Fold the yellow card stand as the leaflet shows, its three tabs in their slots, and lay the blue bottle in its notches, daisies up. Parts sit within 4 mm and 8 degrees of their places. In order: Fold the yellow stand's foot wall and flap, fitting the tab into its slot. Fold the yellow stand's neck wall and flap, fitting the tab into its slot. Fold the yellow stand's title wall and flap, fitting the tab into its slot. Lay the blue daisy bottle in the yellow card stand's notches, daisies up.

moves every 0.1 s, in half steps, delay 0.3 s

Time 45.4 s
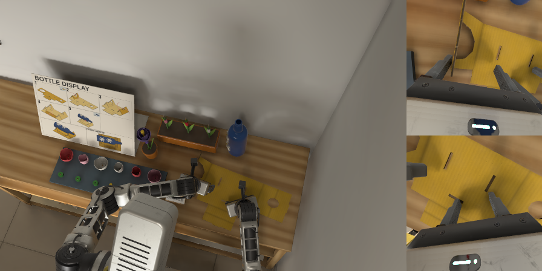C566 R509916358487590542596500529064e518891267 L474908375518592535592497461096e393867347

L542496482496500491497
L541500484491500482500
L536500486488500475495
L530500489486500469500
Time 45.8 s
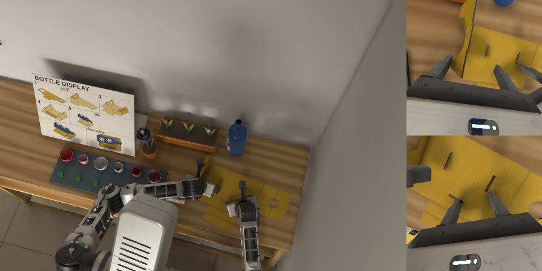C566 R509916358487590542596500529064e518891267 L481904372520592534592495460095e398865347

L526498490486500469496
L523498493487500471500
L521498494490500474495
L508502499494500485500
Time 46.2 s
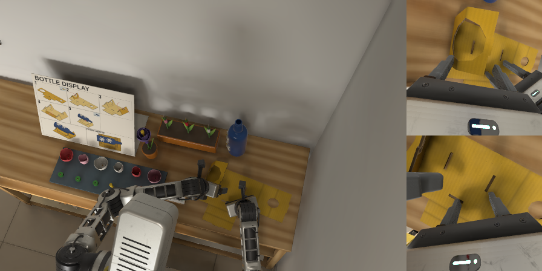C566 R509916358487590542596500529064e518891267 L488904369537589526589475462085e398868345

L494508502498500494484
L486512508501500502500
L483514511504500509482
L479516512508500521500
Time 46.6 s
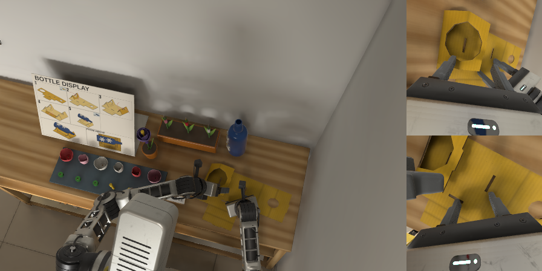C566 R509916358487590542596500529064e518891267 L490903368549584521584460464067e394871343

L478516510511500530491
L480516510513500534500
L484514508515500533495
L488512509514500531500e535474512
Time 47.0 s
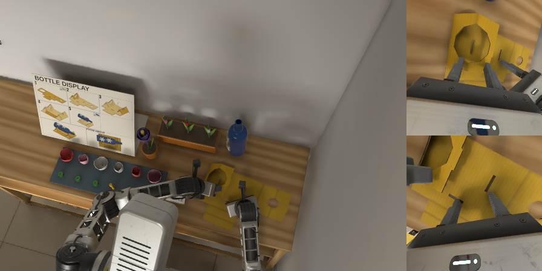C566 R509916358487590542596500529064e518891267 L486906370541588525588470462037e393871343

L491510505510500526496e532468516
L491506505506500517500e515478511
L493502505502500506494
L493502505
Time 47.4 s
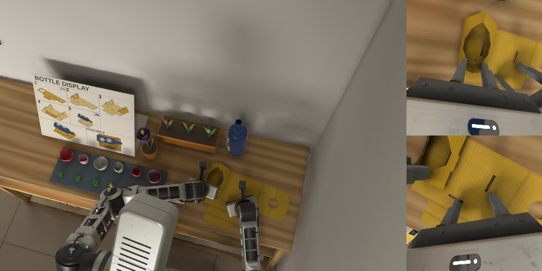C566 R509916358487590542596500529064e518891267 L483908371520592534592495460028e400866346

L497504503498500501492
L499504503
L501504502
L503504501500500500495
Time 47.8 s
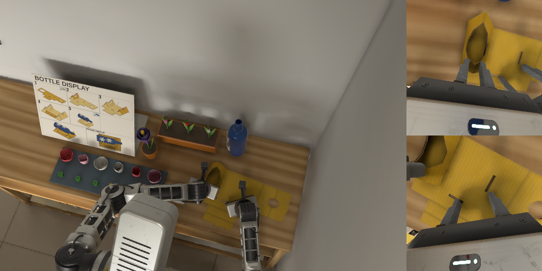C566 R509916358487590542596500529064e518891267 L482907371516592536592500460022e401863348

hold
hold
hold
R500520500 L503494501499500498523
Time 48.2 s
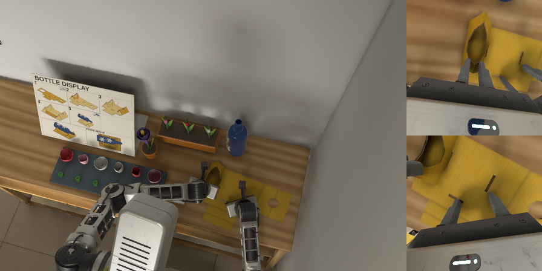C566 R509916358487590542596500529064e518891267 L481907372515592536592501460020e401863348

L503486501
R504508499 L503478501
R507496497497500499503 L503472501498502501500
R519482493498506501500 L508460503500516500500
R529468491501514502506 L517452504501532497500
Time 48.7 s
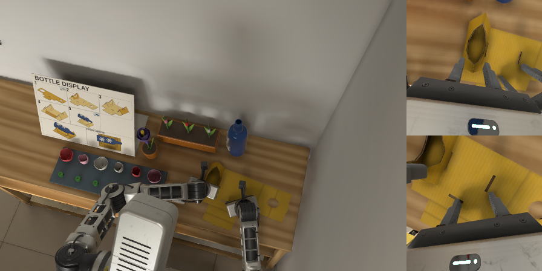C566 R509916358487590542596500529064e518891267 L481906371515592536592500460043e401863348

R532468490500520500500 L523456509501548497500
R534476489500524500506 L530468510499558498507
R538480488501526502500 L535480514501562497500
R539484485501526502506 L538486515500562496510
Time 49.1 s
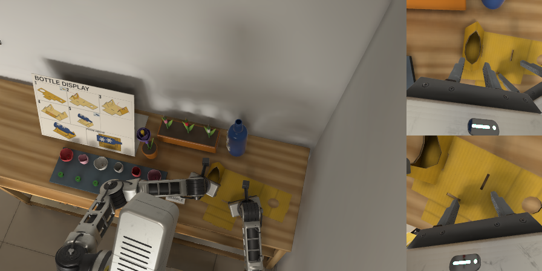C566 R512913357489590541597501525073e520890267 L483898372520592534587500450043e401859351

R540486487501526502500 L538494515501562497500
R540488487501526502506 L539504513501562497505
R541490484498524501500 L537514512501562497500
R541492484498524501504 L531522509500562496505
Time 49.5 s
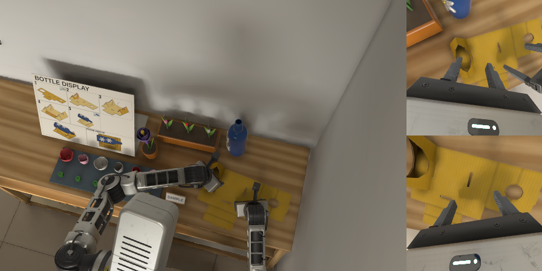C566 R520908354496590543600502506085e520890266 L490893375534591522556499417054e401853354

R542494486501526502500 L522530507502562495500
R541496484501526502500 L513536501503562497500
R541498484501526502500 L509540496503562497500
R541500484500526500500 L506544498501558497500
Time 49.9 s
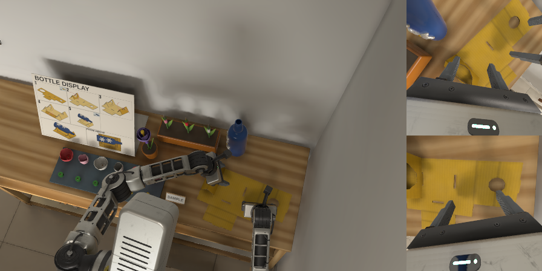C566 R529906351503590543599503487095e521890264 L498895377542591504514498401064e406850353

R539504485500522500500 L502554499501540497500
R536508486500516500500 L501558497502522499503
R526512490500510500500 L499554498
R517514494 L500540500
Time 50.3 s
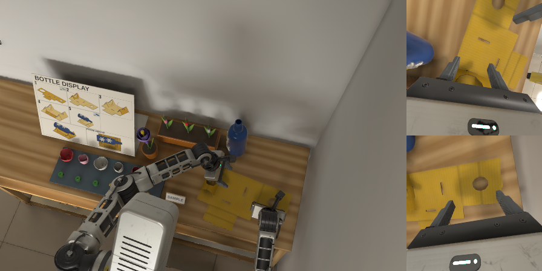C566 R538905348510590542595504468095e520890263 L500903377542590486469499405064e414850350

R507510497 L499528503
R502504499 L500522500
L500520500
L499520498
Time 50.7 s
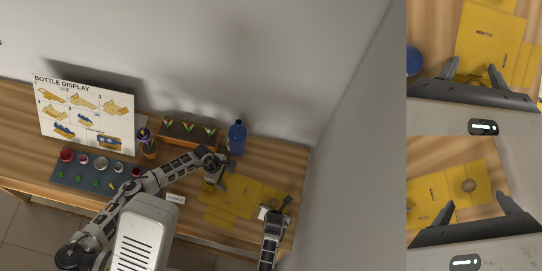C566 R544907345513590541592504460095e520890261 L500914377541590482460500408067e420852346

L499522498
hold
hold
hold
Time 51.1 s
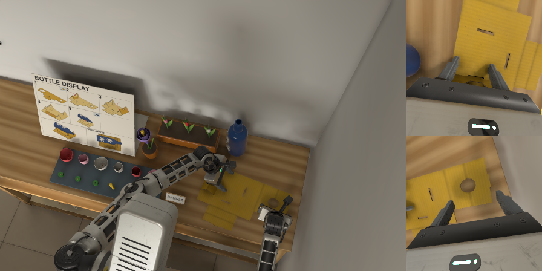C566 R544907345514590541592504461095e520890260 L501916377541589482460500408066e422852345

hold
R504502505
hold
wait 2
R503526503e489506498 L500522500
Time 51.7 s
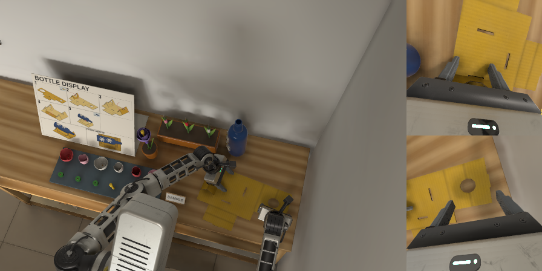C566 R544907345514590541592504461095e520890260 L501916377541589482460500408066e422852345

R504550505
R501550504 L501522502
R499534503
R492518507 L500522500
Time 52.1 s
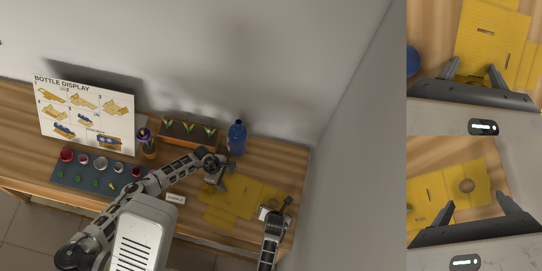C566 R544911345514590541592504461095e520891260 L501916377541589482460500408066e422852345

R485506510
R486492509
R492482507
R490472508
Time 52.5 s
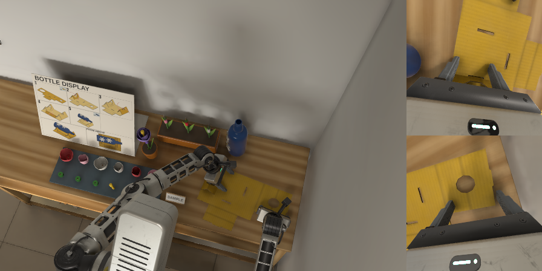C566 R543917346514590541592504460096e517892259 L501916377541589482460500408066e422852345

R486470509
R481470512
R473472514
R468474517
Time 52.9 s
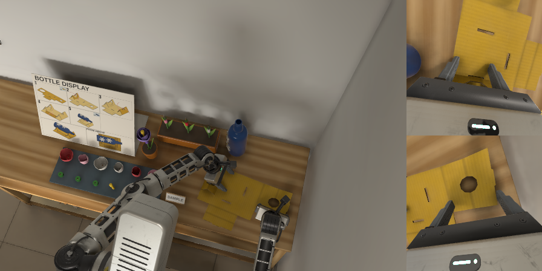C566 R542912347515590541592503460097e517892260 L501916378541590482460500408066e422852345

R464482518
R463500521
R462520519
R467534519
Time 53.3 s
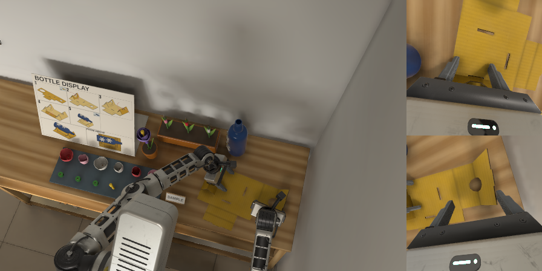C566 R538905349515590541592502460097e518891264 L501916378541589482460500408066e423851345

R477534513
R493536505
R508538499
R510536498
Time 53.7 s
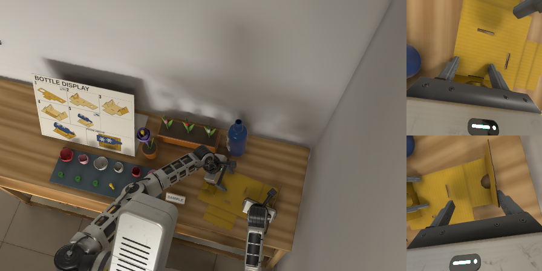C566 R530909352514590541592503460096e514892266 L501916378541589482460500408066e422852345

R503530501
R493516505
R490504508
R492492507
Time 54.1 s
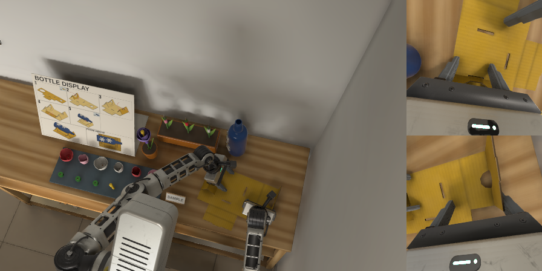C566 R531916351514590541592504461095e513893263 L501916378541589482460500408066e423851345

R494480507
R490470508
R486466509
R481466512
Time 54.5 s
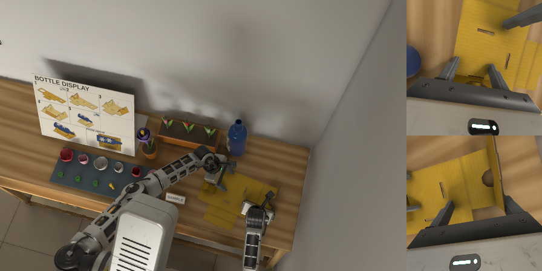C566 R530915352515590541592503460097e512893264 L501916378541589482460500408066e422851345

R477468513
R472474515
R470478516
R464488518502498506500
